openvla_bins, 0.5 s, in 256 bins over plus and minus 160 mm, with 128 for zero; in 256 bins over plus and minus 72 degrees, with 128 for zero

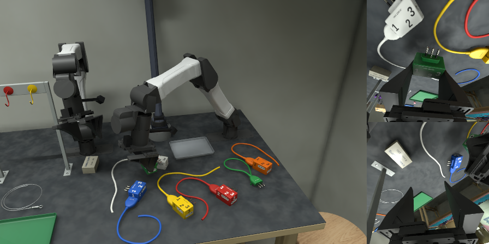R -314 50 1022, 20 97 15, 94 -15 -32, 75. L -120 144 1031, -17 90 40, 48 43 -76, 60. Camera 704, -1 -87 -49

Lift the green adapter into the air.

128 128 128 128 128 128 255 100 156 158 128 135 133 169
